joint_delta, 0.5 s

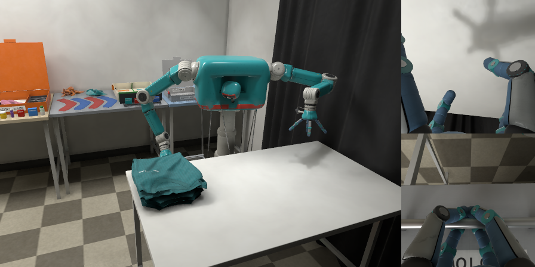R joints -24 57 -57 91 99 26 -96, 127 -396 675, 63 14 -76, 38 80 47, 0, tips 0 -7 122, 4 0 123, 0 6 124, -4 0 122. L joints 30 78 -37 127 72 -85 29, 363 370 1004, 13 2 -99, -91 39 -11, 60, tips 0 37 123, 96 0 109, 0 -37 123, -90 0 114. Torso joints 557. Base. Camera 1773 -472 1615, -91 15 -39, 15 99 3

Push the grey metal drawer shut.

R545495504515620482395500t500522484i467500469m500465469r530500473 L500500500499500501499501t500500500i500500500m500500500r496500496 B500500500
